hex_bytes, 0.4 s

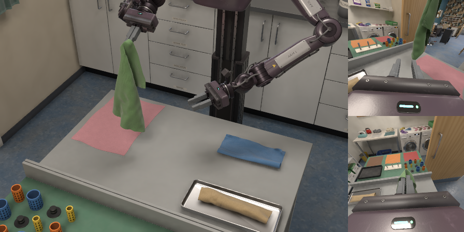R -165 758 1368, -43 47 -78, -88 0 48, 2. L 58 1001 1335, -92 20 -34, -35 0 94, 30. Base. Camera 2069, -1 62 78, 100 1 0

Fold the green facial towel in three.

800800800800800800FF9800800800800800800BB1800800800
